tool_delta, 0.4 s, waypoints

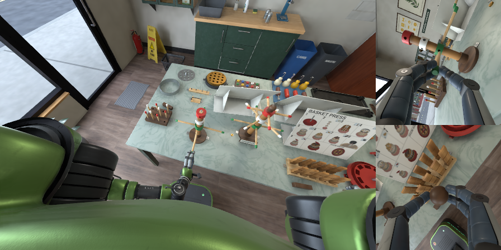R 787 685 16, 29 84 46, 41 33 -85, 28, tips 0 -23 145, 12 22 146, -12 22 146. L 25 747 230, 26 -4 97, 26 96 -3, 3, tips 0 8 145, 12 -11 146, -12 -12 146. Base. Camera 898, 0 86 50, 100 0 0

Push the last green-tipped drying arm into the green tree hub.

R500500500500500500485t500520493i500485495m500483494 L500500507500500500498t500494498i500505498m500505498 B500500500
